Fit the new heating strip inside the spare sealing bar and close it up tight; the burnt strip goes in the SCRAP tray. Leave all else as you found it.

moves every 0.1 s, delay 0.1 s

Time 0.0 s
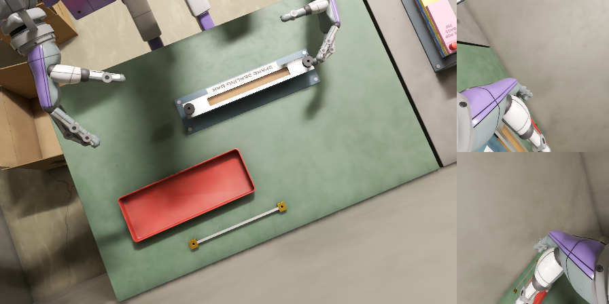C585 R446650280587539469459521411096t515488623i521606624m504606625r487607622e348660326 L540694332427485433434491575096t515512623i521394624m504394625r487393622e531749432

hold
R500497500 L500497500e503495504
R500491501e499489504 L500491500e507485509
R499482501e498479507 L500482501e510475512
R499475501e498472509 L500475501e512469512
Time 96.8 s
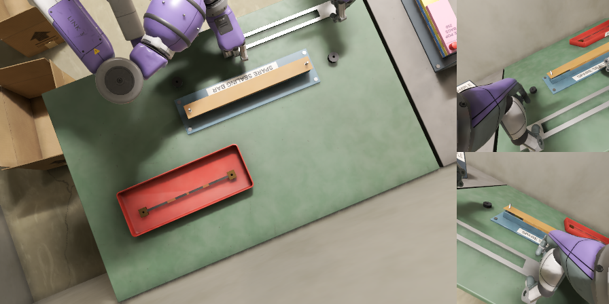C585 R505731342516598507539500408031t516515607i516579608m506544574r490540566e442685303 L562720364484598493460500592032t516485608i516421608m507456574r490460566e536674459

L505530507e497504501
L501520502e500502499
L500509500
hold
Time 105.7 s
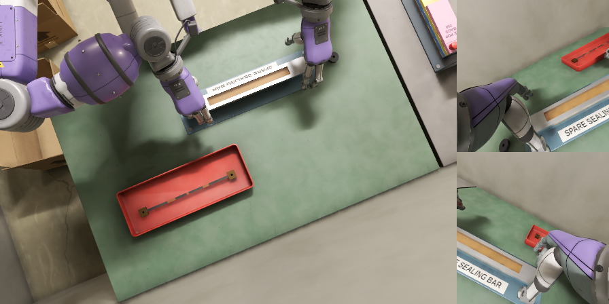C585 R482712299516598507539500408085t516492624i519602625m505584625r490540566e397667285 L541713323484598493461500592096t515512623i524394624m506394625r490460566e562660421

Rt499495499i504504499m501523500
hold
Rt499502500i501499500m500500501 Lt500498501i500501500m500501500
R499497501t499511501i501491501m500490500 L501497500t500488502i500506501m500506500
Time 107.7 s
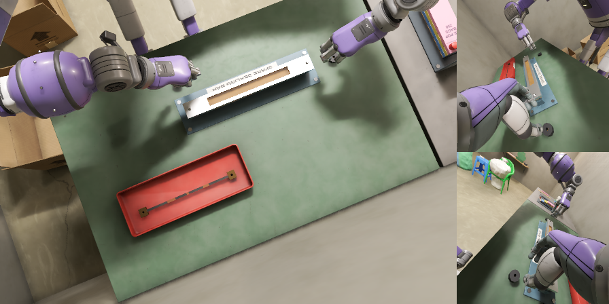C585 R466717315500600500595500530036t515522624i524573625m506573625r490540566e372663289 L567718334499600501588500547037t515480624i523427625m506427625r490460566e565657408

R497523504 L505522502m500499500
R499513501 L501513501
R500505500
hold
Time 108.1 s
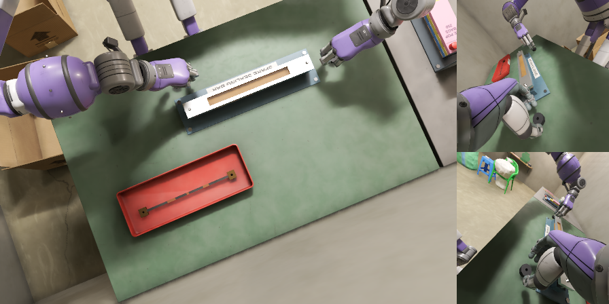C585 R465724315500600500595500531038t515521625i524573625m506573625r490540566e371667290 L568724334500600501588500547038t515480624i523427625m506427625r490460566e565658407

hold
R500505501501500501500 L500505499499500500500
R500510502 L501510498
R500512502 L501512498
R500511501 L500511499
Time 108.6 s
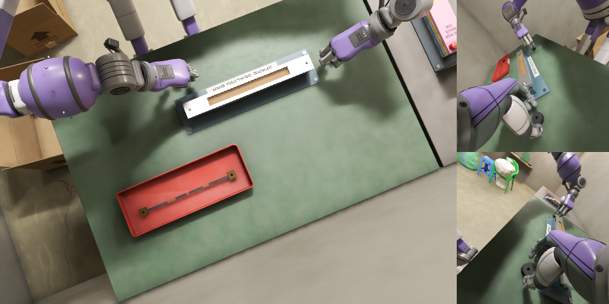C585 R465726316500600501595500531038t515521625i524573625m506573625r490540566e372669290 L568726334500600500588500547038t515480624i523427625m506427625r490460566e565658406

R500507500 L499507500
R500503500 L500503500
hold
Rt500504500i500498500m500497500 Lt500498500i500501500m500502500
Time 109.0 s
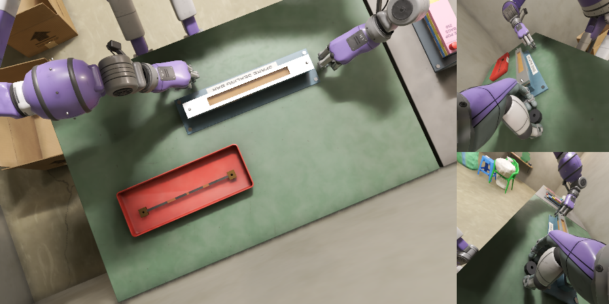C585 R465729316500600501595500531038t515521625i524573625m506573625r490540566e372670290 L568729334500600500588500547038t515480624i523427625m506427625r490460566e565659406

Rt500510500i500492500m500491500 Lt500493500i500507500m500508500
Rt500511500i500489500m500488500 Lt500489500i500511500m500512500
Rt500505500i500490500m500495500 Lt500492500i500508500m500507500
Rt500500499i500495500 Lt500496499i500501499m500501499r500500499
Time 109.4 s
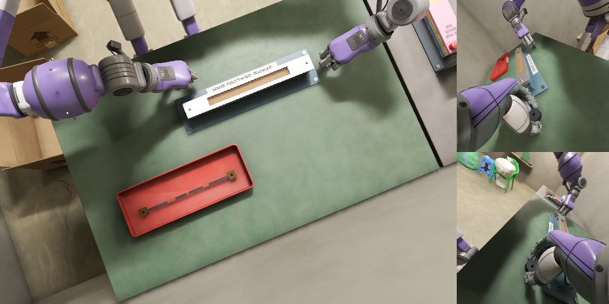C585 R465729316500600501595500531022t515528625i524564626m506565626r490540566e372670290 L568729334500600500588500547023t515473624i524435625m506435626r490460566e565659406

Rt500506498i500500499m500497498 Lt501491498i499501499m500502498r500500497
Rt501513497i499498499m500494498r500500498 Lt501486496i499504498m500505497
Rt501514497i499497499m500494498r500500497 Li499506499m500506498r500500497
Ri499495499 Li499508499m500508498r500500497
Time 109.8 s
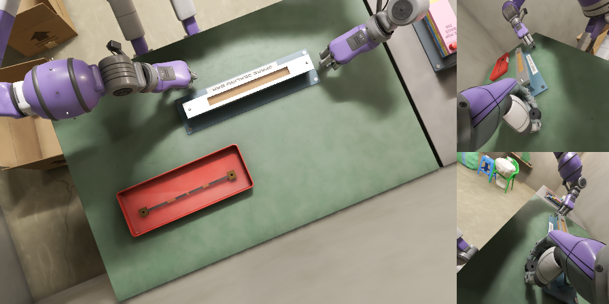C585 R465729316500600501595500531021t515529624i524565625m506566626r490540564e372670290 L568729334500600500588500547021t516470624i523434625m506434625r490460563e565659406

Rm500493498r500500497
Rm500492497r500500497 Lt501488497r500500497
Lr500500497
Rt501512496r500501497
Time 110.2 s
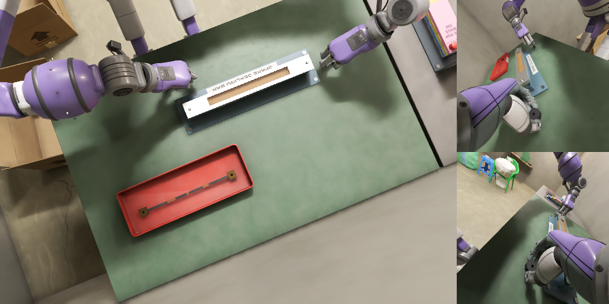C585 R465729316500600501595500531021t515529624i524564625m507565626r490540561e372670290 L568729334500600500588500547021t515471624i523435625m506435625r490460559e565659406

R500499500t501513496i499494498m499492497 L500499500t501486496r500499497
R500494500r500501497 L500493500
R500488500r500501497 L500486500
R500481500t501514496 L500478500r500499499
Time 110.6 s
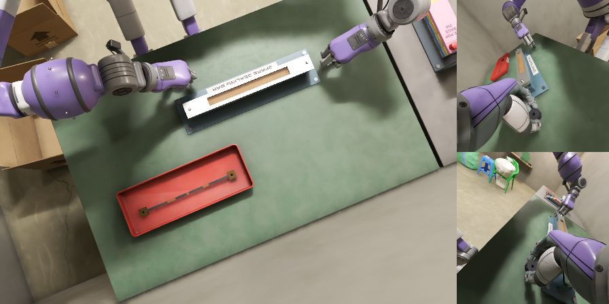C585 R465726316500600500595500531020t515529624i524564625m506565625r490542557e372668290 L568726334500600500588500547021t515471624i523435625m506435625r490459557e565658407

R501475499r500501498 L499473500
R503468495500498500500m500492497r500501499e502481498 L494469498500497500500
R504467491500494500500t501515496i499494498e505480498 L490468496500491500500
R505475489500483500500 L490477496500479501500
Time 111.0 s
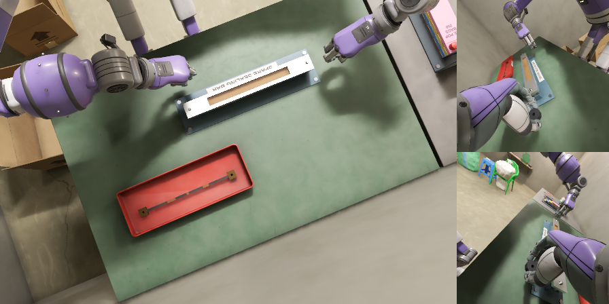C585 R466715314500600500594500534020t515529624i524564625m506565625r490543556e372662289 L566714333500600500586500551021t515471624i523435625m506435625r490458556e564656410

R504487491500471500500m500491497 L493488497500468501500
R504495493500465500500 L494496498500463500500
R505496492500464500500 L493496497500462500500
R505497491500464500500 L492497497500461501500
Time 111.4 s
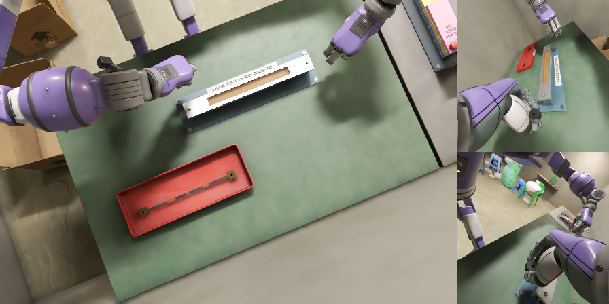C585 R468711311500600500574500567020t515529624i523564625m506565626r490543556e378662287 L564711332501600500557500582021t515471624i523435625m506435625r490458556e563658420

R505498490500464500500e534503494 L492498497500461501500e493510520
R505499489500463500500e537501495 L492498497500461500500e495509515
R505499488500463500500e538501497 L491498497500461500500
R505499488500464500500e539500499 L491499496500462501500
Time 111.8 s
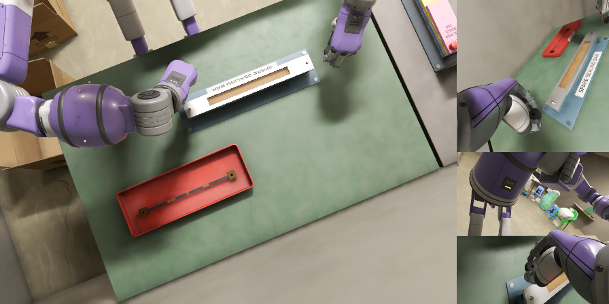C585 R470710306500600501524499597020t515529624i523564625m506565626r490543556e395664285 L560710331500600500498500600021t515471624i523435625m506435625r490458556e560662429

R506500488500464500500e540498501 L490501496500461501500
R506501487499463500500e539498503 L490501496500461500500
R506500487499464500500e537496505 L491499496499461500500
R506500487499463500500e537485506 L491499496499460500500
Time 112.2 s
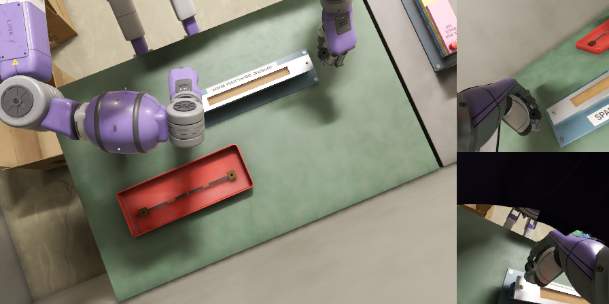C585 R472710301500600501473499596020t515529624i523564625m506565626r490543556e411664286 L556710329500600500447500585021t515471624i523435625m506435625r490458556e562660423

R506500488499464500500e536475507 L490499495500460500500
R505502489499466500500e530471509 L489500496500460500500
R503503491500471500500e523477509 L490500496500462500500
R502507494500481500500e516488506 L492501496500464500500
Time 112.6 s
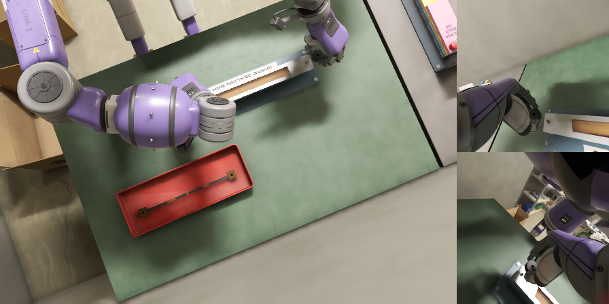C585 R475710297500600501432499573020t515529624i523564625m506565626r490543556e424654289 L551709327500600499410500543021t515471624i523435625m506435625r490458556e565652405

R501511497e507496503 L493504497501468500500
R501508498499499500500e502499501 L494507498500479500500
L496509498500491500500
L498509501
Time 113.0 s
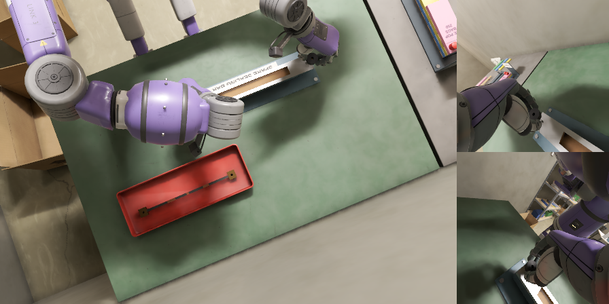C585 R475714295499600500427499568020t515529624i523564625m506565626r490543556e426653290 L549712326500600500401500513021t515471624i523435625m506435625r490458556e564651392

L500502500
hold
hold
L499501500
R500501499 L498502500
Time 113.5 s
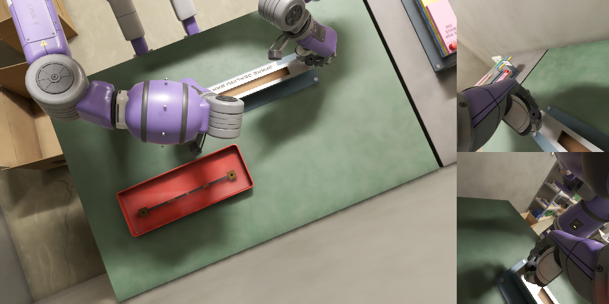C585 R475713296499600500427499569020t515529624i523564625m506565626r490543556e426653290 L549713326500600500401500513021t515471624i523435625m506435625r490458556e564651392

R500503498 L498503499
R500504499 L499503499
R500504500 L500504500
R500503500 L500505500
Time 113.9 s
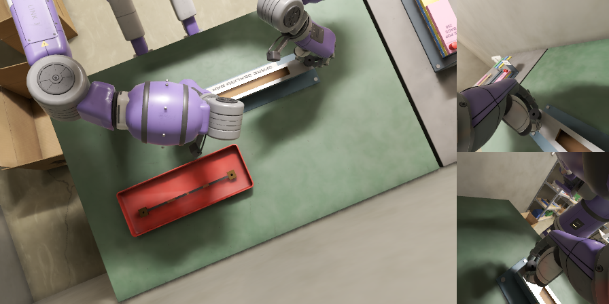C585 R475715295499600500427499569020t515529624i523564625m506565626r490543556e426654290 L548714326500600500401500513021t515471624i523435625m506435625r490458556e564652391

R500503500
L500501500
hold
hold
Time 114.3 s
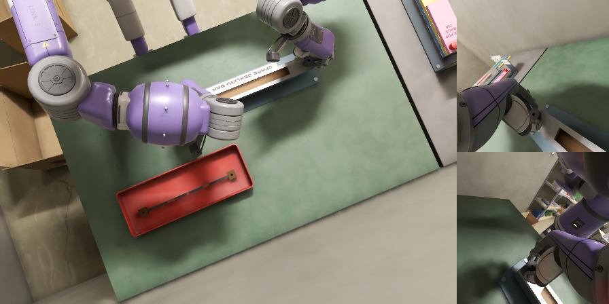C585 R475715295499600500427499569020t516529624i524564625m506565626r490543556e426654290 L548715326500600500401500513020t515471624i523436625m506435625r490458556e564652391

R500500500500523499500 L500501500500523500500
R500500501500546499500e471502490 L500501500500546500500e504509551
R500500501500558500500 L500500501500558500500
R500500501500559500500e454498490 L500501501500559500500
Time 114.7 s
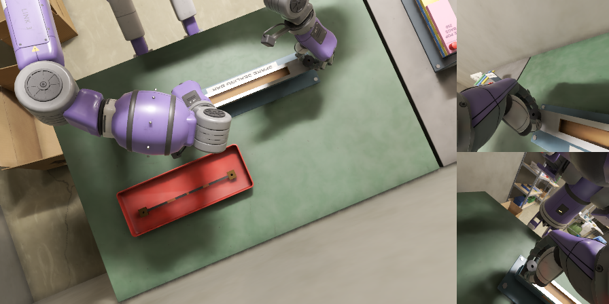C585 R475715295500600500471500596020t516529624i524564625m507565626r490543556e416655287 L548715326500600501420500560020t516471624i523436625m506435625r490458556e565655407

R500500501500555500500 L500501502499556500500t500486496i500506498m499506498r500499500
R500500501501551500500e455495496 L500501502499552501500
R501500501501549499500 L501501502500549501500
R501500501500546499500t500516495e459489502 L501501501500546501500
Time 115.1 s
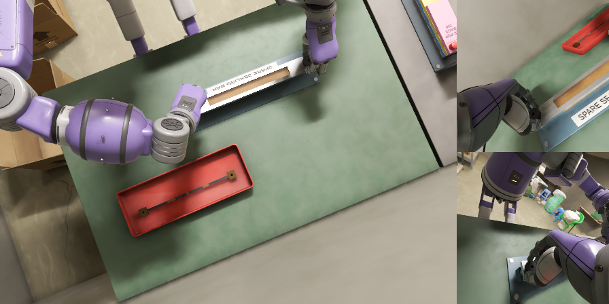C585 R475715295500600500544500590020t516529625i524564625m507564625r490543556e397653285 L548715327500600501483499598020t515470624i524435625m505435625r490457556e562661424

R501500500500545500500 L501501501500546500500
R501500500500545500500e472478506 L501501501500546500500e501497497
R502500500500546500500 L501501501500546501500t500488497
R502500500500541499500 L501500500500541501500
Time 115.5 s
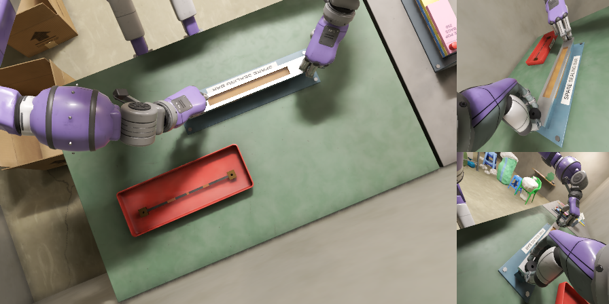C585 R475716296499600500589501545020t515529624i523563625m507564625r490543556e385644287 L549715327501600500546500589020t515470624i524434625m505434625r490457556e563660420

R502500500501530499500e500466509 L500500500500530501500
R502500500501521499500 L500500500500521501500
R502500500500518500500e507483505 L501501500500518500500e502493485
R502500500500518500500e522461514 L501501500500517500500
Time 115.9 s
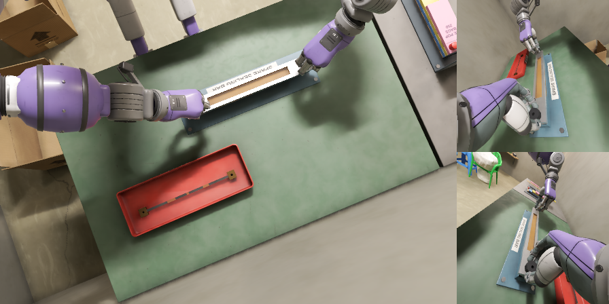C585 R475716296500600500599500511020t514528624i523563624m507564625r490543556e386633290 L549716327499600499574501567020t515470624i524435625m505435625r490457556e564657413

R501500499500518500500e530454518 L501500500500518500500
R501500500500517501500t503517496i500497500e519472512 L501500501500518500500
R501501501500523501500e492514494 L501501500501524499500
R501501500500533500500e481542483 L500501500501532499500
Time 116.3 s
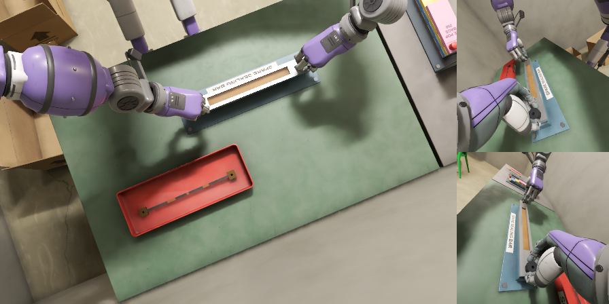C585 R475716296499600501599501485020t513529624i524562625m506565625r490543556e391623294 L549715327500600499590501544020t515470624i524435625m505434626r490457556e565655406

R501500499500541500500e490543483 L501501500500539500500
R502500498500548500500 L501501500500547500500
R502500498499555500500e535511493 L501501500500553499500e494493450
R502500498499559500500t504516495i499496498m499490496 L501501500500557499500
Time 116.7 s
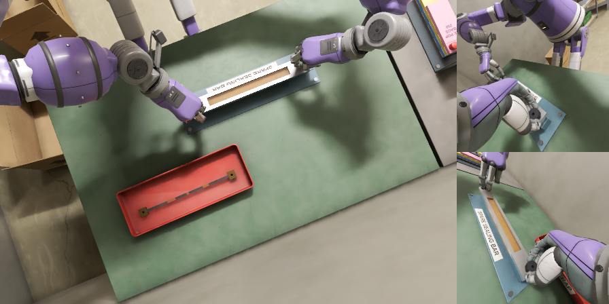C585 R475715296500600501569501428020t514529625i524563625m507565626r490543556e394635289 L549716326500600499598500481020t515470624i524435625m505434625r490457556e564653389

R502500499499560500500e558503501 L501501500500559499500e489493455
R501500499500559501500 L500501499501559500500
R501500499499560502500t503515496m500493497e555508507 L500500499500559499500t501490497i499506498m501506498
R501500499499560502500t501506499i500498500m500497499 L500501499500559499500t500496499i500502499m500503499
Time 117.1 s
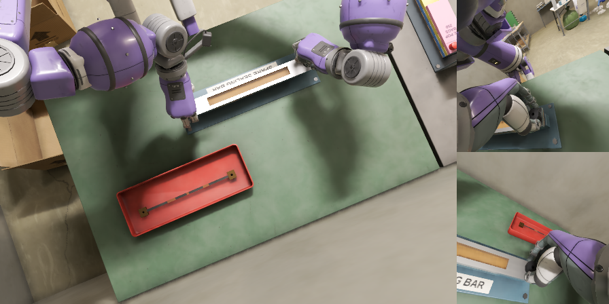C585 R475716295501600501503501400020t515529624i524563625m506564625r490543556e410636289 L549716326499600500560500420020t515470624i524436625m505435625r490457556e561652376

R501500499499556501500t499500500i500500501m500501500e538511508 L500501500500555499500t499500500i500499500m500499500e494491486
R500500500500521501500t500499500i500501500m500501500 L500500500500520500500t500501500i500498500
R500500500500478501500t501498500i500502500m500502500 L499500502500476500500t500501500i500498500m500497500
R499501500501450501500t501498500i500503500m500502500 L499500502500448500500t500502500i500498500m500497500
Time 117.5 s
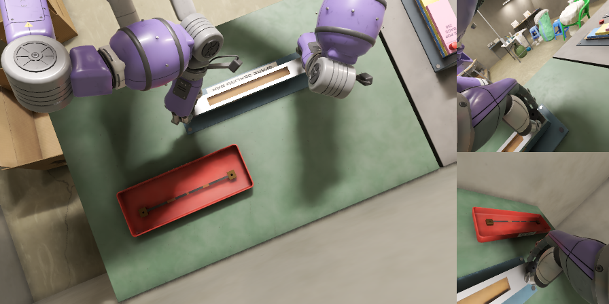C585 R476716295500600500464500407024t515526625i524564625m506566625r490543556e422638291 L549716326500600499525499403024t514473624i524434625m505433625r490457556e559650371

R499500500501443500500t500495500i500505500m500504500e456490493 L499499501500442501500t500503500i500496500m500496500e509505521
R499500501500442500500i500505500m500504500r500498505 L499500500500441501500t501503499
R500499501500442500500t500497499i500504500r500497506e446495496 L500500500500442501500
R500500501501440500500t500500499r500498508 L500500500500440501500t501502500r500501503
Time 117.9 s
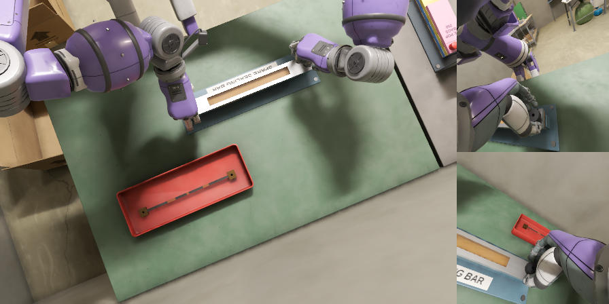C585 R475716295499600500544500410033t515522625i524569625m506570625r490541559e403635288 L549716327500600500588500453031t515476624i524430625m505429625r490457556e563653382

R500499500501441500500t500501500i500502501r500499506e448499502 L500499499500441500500r500501505e508503549
R499500500500449499500i500501500 L500499499500449500500i500499501m501500500r500501505
R500499499500456499500r500500502e480487507 L500499499499456501500r500501505
R500501500501462500500e500474510 L500500500499462501500r500501505
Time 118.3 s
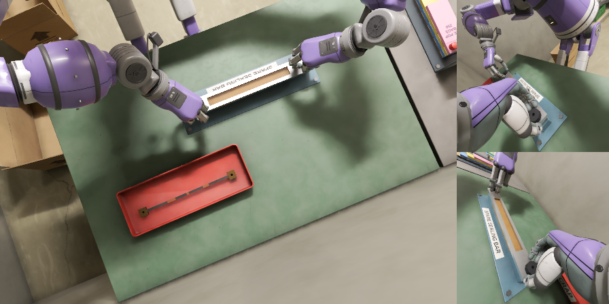C585 R475716296499600500593501464033t515523625i524571625m506571625r490540565e387633290 L549716326500600500597500525033t515477624i524429626m506429625r490458561e565655399

R501499499501467500500e507475509 L500500500499467501500r500501504
R501498498500473499500e502493503 L500500500499472500500r500501503
R501499498500477499500e492518494 L500500500500476500500
R500500499500477499500e485536489 L500499500500477500500
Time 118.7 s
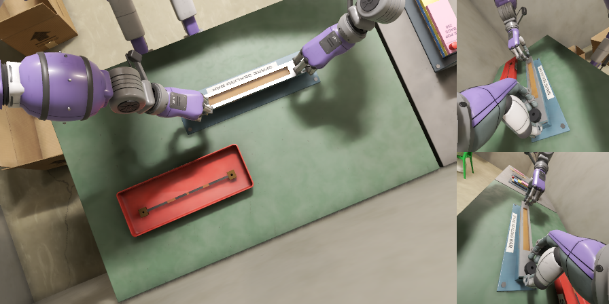C585 R475716295499600500600501504033t515523625i524571625m506571625r490540566e387630291 L549716326500600500578500562033t515477624i524429626m506429625r490460566e564657411

R500500500501477500500e485544488 L500499499500477500500
R500501501500472500500e491548489 L500500500500473500500
R500501501500463500500e502551490 L500501501500464500500
R499501500500457500500 L500501501500458500500
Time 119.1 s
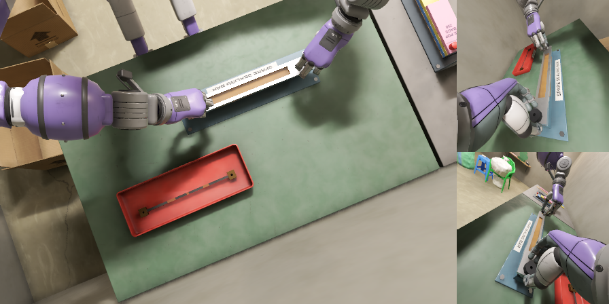C585 R475716296499600500590501544033t515523625i524571625m506571625r490540566e384650286 L549716326500600500547499588033t515477624i524429626m506429625r490460566e563659419

R500500500500455500500 L500500500500456501500
R500500500500454499500 L501500500500455501500
R500500500500454500500e539511497 L501500500500454500500
R500500500500453500500 L501499499500452500500
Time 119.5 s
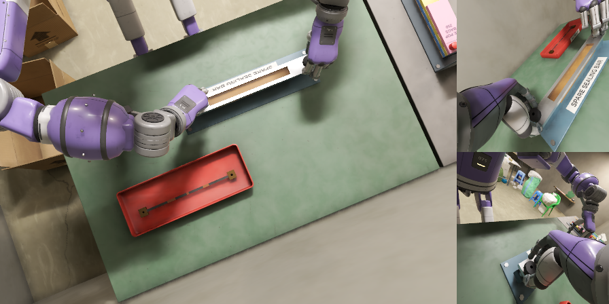C585 R475716296500600501545500589033t515523625i524571625m506571625r490540566e396659284 L549716327499600501485499599033t515477624i524429626m506429625r490460566e562661424

R500500500500451500500e546501502 L501499499499451500500
R500501500499448500500e548495505 L501500499499448500500e508484461
R499500500499444501500t500503500i500499501m501498500e549492509 L501500499500444500500t500498500i500504500m500503500
R499500499499443501500t500506500i500493501m501495500 L502499500501442499500t500493500i500507500m500505500
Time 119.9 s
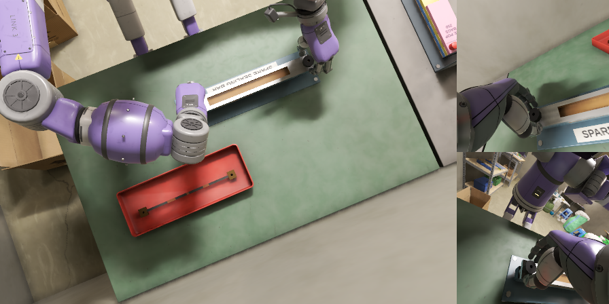C585 R475716296500600501473499596032t515523625i524571625m506570625r490540566e415659286 L549715326499600499422500563032t515477624i524430626m506430625r490460566e565655409

R500500499499444500500i500490500m500495500e539494511 L500500500501443499500t500490500m500505500
R500501499499462500500t500506500i500493500m500495500 L499501500501462499500t500496500i500507499m500505500
Rt500500499i500498500m500495500 L500500500501483500500t501502500m500505500
R500500499498497501500t500506498i499496498m500498499 Lt502496499i499503499m500502499
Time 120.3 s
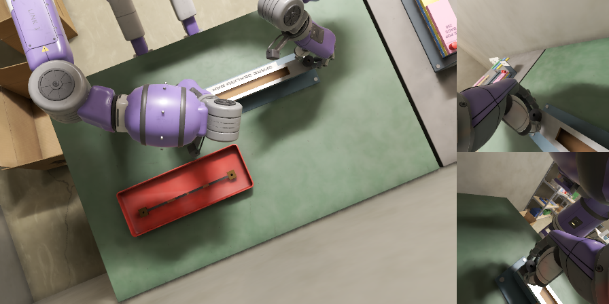C585 R475716296500600501427499569023t515527625i524565626m506565626r490540566e425657289 L549715326500600499401500513023t513474625i524437626m506436626r490460566e564651392

Rt501512497i499492498m500497498r500500497 Lt503489497i499505498m500503498r500500497
Rt501513497 Li499503499m500501499
R500500499500503500500m500496498r500500497 L500500500500503500500t502491498r500500497
R499500500500521500500i499492498r500500497 L501500499500521500500t502491498i499504499r500500497
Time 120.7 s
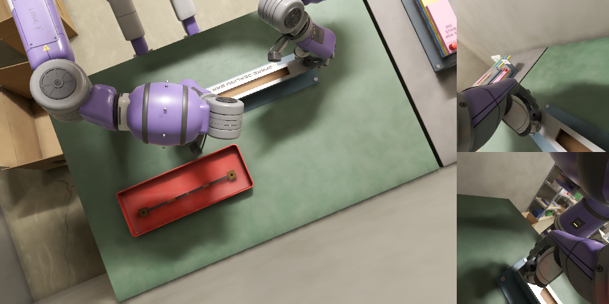C585 R475716296499600500428499569021t515528624i524564626m506564625r490540563e426657289 L549716327499600500401499514021t514473624i524437625m506436625r490460563e564651392

R499500500499543499500e471501491 L501500499500543500500t502490498i499505499m500502499r500500497
R500500500499556499500i498492497r500500497 L500500500500556500500t501487497i499506498m500503498
R500499500500559500500t503513497m499496499r500501497e453499490 L500500500499559500500t501486496r500500497
R500500500501556500500t504515496i498491497m499495499 L500500500499557500500t500485496i499508498m500504499
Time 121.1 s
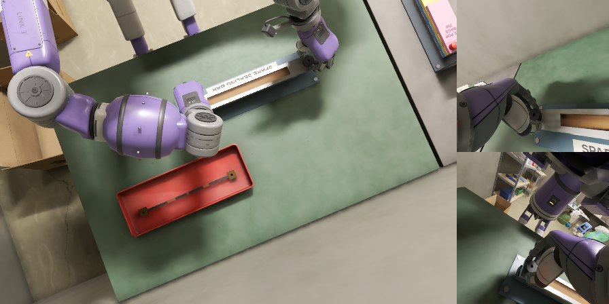C585 R475716296500600499489501599020t513528624i524563626m506564624r490540559e412658286 L549716326499600501432499574021t515472624i524436625m506437624r490460560e564656413

R501499500501552500500t504514496i498492498m500496499r500501498e451496496 L500500500499553500500t500485496r500499497
R501499500500549499500t504515496r500501498 L500500500499549500500
R501500500500546499500t504514497 L500500500499547500500m499505498
R501500500500545499500t503511497i499493498m500498499r500501499e461487504 L500501500499546500500r500499499
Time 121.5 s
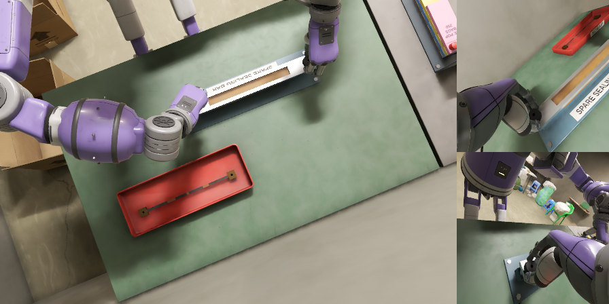C585 R475716295500600499557501582020t514528624i524563626m506563625r490542557e393656285 L549716326500600501498499600020t513471624i524436626m506436625r490459557e562661424

R501500500501545500500t503513497i498492498m500497499r500501499 L501501500500545500500
R501500500500545500500e477470507 L501501500500545500500e504495491
R501500500500543500500t503515496i498492497 L500500500500543500500i499509497r499499499
R501500500500537499500t503517495i499491497m500496499e496461509 L500500500500538501500e506492474
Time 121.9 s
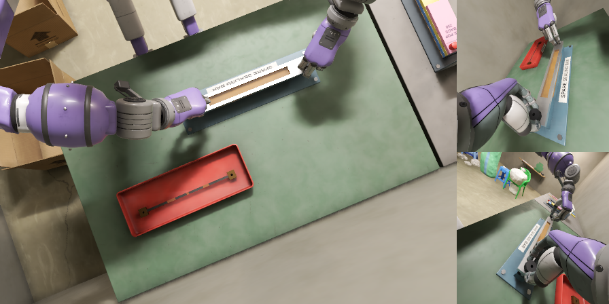C585 R475716295499600499594501533020t514528625i524563626m506563625r490543556e383645287 L549716326500600500556500583020t514471624i524436626m506436625r490458556e563659418

R501500500501532499500 L500500500500532500500
R500500500500530500500e504476506 L500500500500530500500t500488497i498508498m500504499
R501500501500529500500 L500500500500530500500t500491498i499507498m501502499
R501500500500532500500 L500500500500533500500e502493469
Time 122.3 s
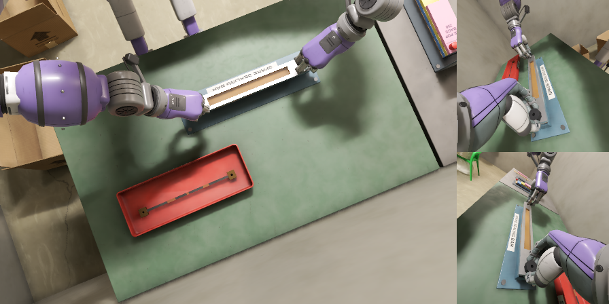C585 R475716295499600500600501491019t513529624i525563625m506563625r490543556e384635290 L549716326499600500586501551020t513472624i524436626m506436625r489457556e565656407

R501500500500536500500t506516495 L500500500500536499500i499507498
R502500499500539500500 L500500501500537499500
R502500499500547500500e524510493 L500501501500545499500e497493457
R502500499499554500500 L500501501501553499500
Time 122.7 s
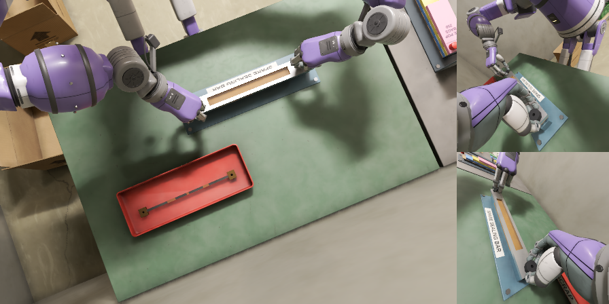C585 R475716295499600501580501439020t514528624i525563625m506563625r490543556e388639288 L548716326500600499600500497021t512472624i524437625m507436625r489457556e565653393

R502500499499558500500e553501497 L501500501501558500500t501489497m499503499
R501499499499560500500 L501500501500559500500t502490497e489495458
R501499499499560501500 L501500501500558500500t502488497m500504499
R501500499499560501500t505513497i498494498m500497499e553511506 L500500501500558499500t501492499i499504499m500502500e491492472
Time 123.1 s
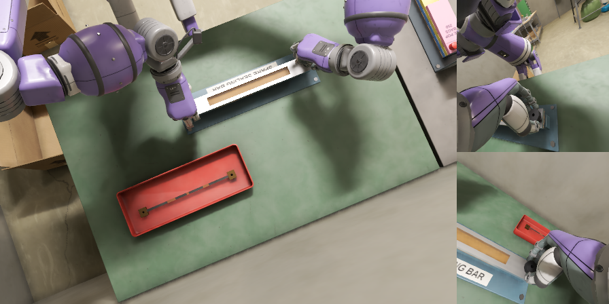C585 R475716295501600501509501400020t514528624i525562625m506563625r490543556e410640288 L549716327500600499565500424021t512472624i524437625m506436625r489457556e561651375

R501500499500559501500t502504499i499498499m500499499 L500501500500558499500t500497500i500501500m500501500
R501499500500552501500t500499500i500501500m500501500e536509508 L501500500500551499500t499500500i500499500m500499500
R502499500500513501500i501502500m500502500 L501500500501511500500t500501500i500498500m500498500
R501500500499471501500t500499500i500502500m500502500e486488499 L500500500500470500500i500498500m500497500e504502505
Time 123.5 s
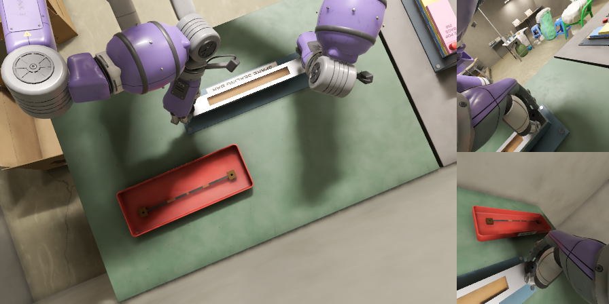C585 R475716295501600500448501414023t514526624i524563625m506564625r490543556e422644290 L549716327500600500507500400023t512474625i524436626m506436625r489457556e558649370

R500500500500447501500t500498500i500503500m500502500 L499501500500446500500t500502500i500497500m500497500
R500500501500442501500t500495500i500507500m500505500r500499502e457488494 L499500500500441500500t501504500i500494500m500495500r500501502
R500500500500441500500r500499505 L500500500500440501500t502504500r500501505
R500500500500441500500t501498500i500505500m500504500r500499505e444497497 L500500500499441501500t502502500r501503506e512502538
